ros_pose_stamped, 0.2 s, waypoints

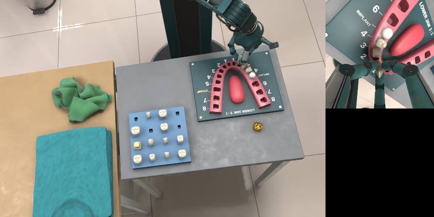R 278 203 91, 18 -11 -98, 45 -88 18, 11, tips 0 -14 152, 11 6 152, -13 7 151. Base. Camera 868 64 1110, -36 -13 -92, -3 99 -12
pose: {position: {x: 0.2784, y: 0.2030, z: 0.0906}, orientation: {x: 0.966, y: 0.237, z: 0.074, w: 0.077}}
gripper: {position: 0.0114}
thumb: {thumb_x: 0.0000, thumb_y: -0.0141, thumb_z: 0.1519}
index: {index_x: 0.0112, index_y: 0.0065, index_z: 0.1518}
middle: {middle_x: -0.0130, middle_y: 0.0075, middle_z: 0.1513}
base: {forward: 0.0000, left: 0.0000, turn_left: 0.000}

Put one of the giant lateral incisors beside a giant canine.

pose: {position: {x: 0.2775, y: 0.2045, z: 0.0870}, orientation: {x: 0.965, y: 0.238, z: 0.082, w: 0.078}}
gripper: {position: 0.0000}
thumb: {thumb_x: 0.0000, thumb_y: -0.0063, thumb_z: 0.1484}
index: {index_x: 0.0016, index_y: 0.0010, index_z: 0.1466}
middle: {middle_x: -0.0045, middle_y: 0.0026, middle_z: 0.1470}
